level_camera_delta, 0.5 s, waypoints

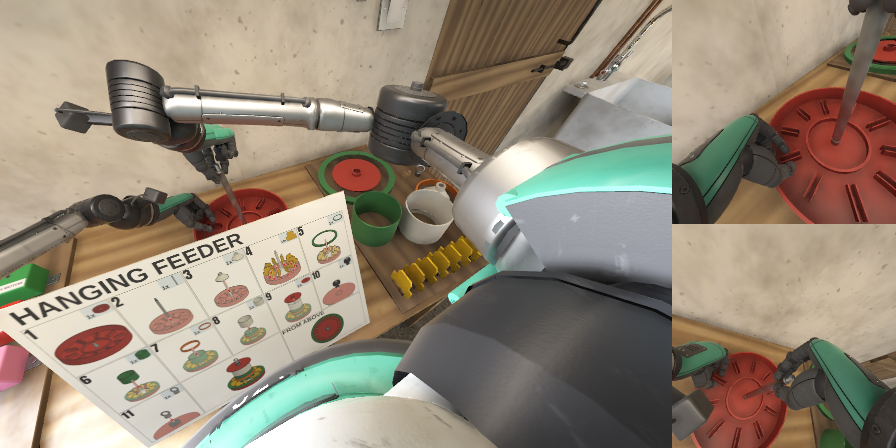R -237 317 365, -1 100 3, -7 -3 100, 7, tips 16 36 124, 23 52 124, 6 64 126, -10 43 56, -22 42 51. L -323 490 365, 42 91 0, 4 -1 -100, 5, tips 15 -32 124, 15 -61 125, 6 -44 74, -10 -40 66, -22 -39 60. Base. Head -31 50. Camera 518, 2 80 60, 100 -3 0

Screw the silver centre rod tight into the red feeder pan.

R504500501500400500515t500493500i501514501m500502499r500496509l501496507 L500500500500500500499t500500500i500500500m500500500r500500500l500500500 B500500500
